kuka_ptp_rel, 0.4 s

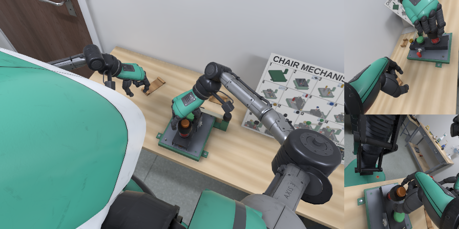R joints 70 25 -89 75 111 -77 -93, 408 -27 949, 1 0 -100, -72 69 -1, 41, tips 15 8 125, 15 85 126, 6 43 72, -10 41 63, -22 40 57. L joints 36 59 -53 107 65 -49 -5, 456 179 962, 0 -1 -100, -71 70 0, 21, tips 15 -21 124, 15 -72 125, 6 -44 75, -10 -40 66, -21 -39 60. Torso joints 398. Base. Camera 9 -166 1664, 49 23 -84, 41 -91 -1

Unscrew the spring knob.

R: PTP_REL {A1 0.08, A2 13.58, A3 -3.96, A4 20.25, A5 -15.72, A6 28.33, A7 48.33}
R: GRIP(40.7)
R: SET_thumb({thumb_x 0.0, thumb_y 0.9, thumb_z 0.0})
R: SET_ring({ring_x 0.5, ring_y -0.6, ring_z 1.6})
R: SET_little({little_x -0.4, little_y 0.0, little_z 1.3})
L: PTP_REL {A1 0.06, A2 -0.03, A3 0.01, A4 -0.05, A5 0.06, A6 -0.06, A7 -0.04}
L: GRIP(21.6)
